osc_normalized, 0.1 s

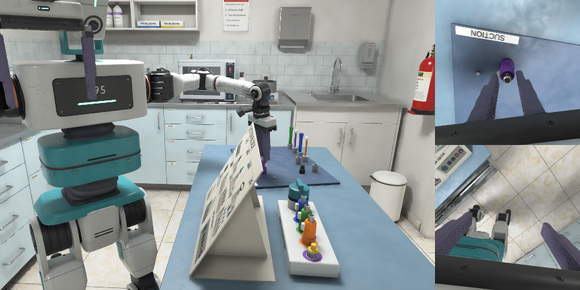R 345 -140 405, 0 0 -100, 0 -100 0, 128. L 197 609 84, 2 12 -99, -98 21 0, 33. Base. Camera 1002 -264 495, -75 59 -30, 62 79 1

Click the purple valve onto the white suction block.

[0.000, 0.000, 0.000, 0.000, 0.000, 0.000, -1.00, 0.000, 0.000, 0.000, 0.000, 0.000, 0.000, 1.00, 0.000, 0.000, 0.000]
